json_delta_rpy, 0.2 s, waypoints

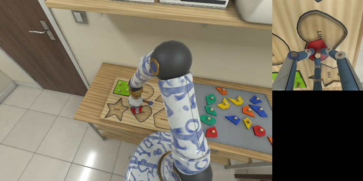R 376 237 795, -1 -1 -100, -76 65 0, 20, tips 0 -18 147, 16 9 146, -15 8 146. Base. Camera 11 165 1527, 56 11 -82, 20 -98 0

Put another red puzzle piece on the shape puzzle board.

{"arm": {"position": {"x": -0.4, "y": -0.5, "z": 3.4}, "grip": 0.15, "thumb": {"thumb_x": 0.0, "thumb_y": -1.4, "thumb_z": -0.1}, "index": {"index_x": 1.4, "index_y": 0.9, "index_z": -0.1}, "middle": {"middle_x": -2.4, "middle_y": 1.5, "middle_z": 0.0}}}
